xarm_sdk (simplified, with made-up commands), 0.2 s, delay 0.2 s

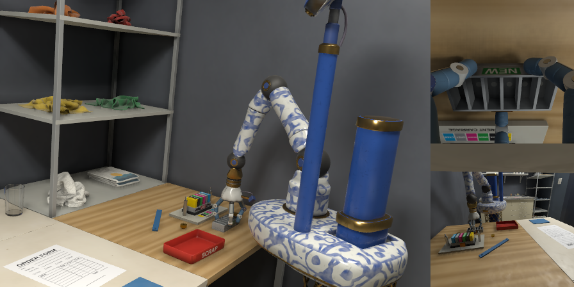R 423 21 28, 0 0 -100, 14 99 0, 73, tips 0 -41 146, 34 16 146, -48 27 146. Base. Camera -920 1199 687, 77 -61 -19, -60 -79 10
arm.set_servo_cartesian([423.3, 20.9, 28.3, 179.9, 0.0, 171.7])
arm.set_gripper_position(435)
arm.move_thumb(0.0, -40.7, 146.0)
arm.move_index(34.1, 16.0, 145.5)
arm.move_middle(-47.8, 26.5, 146.2)
base.move(0.0, 0.0, 0.0)

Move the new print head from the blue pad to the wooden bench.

arm.set_servo_cartesian([423.4, 21.0, 26.6, 180.0, -0.2, 171.8])
arm.set_gripper_position(507)
arm.move_thumb(0.0, -49.5, 145.9)
arm.move_index(42.1, 21.4, 145.5)
arm.move_middle(-53.0, 29.3, 146.1)
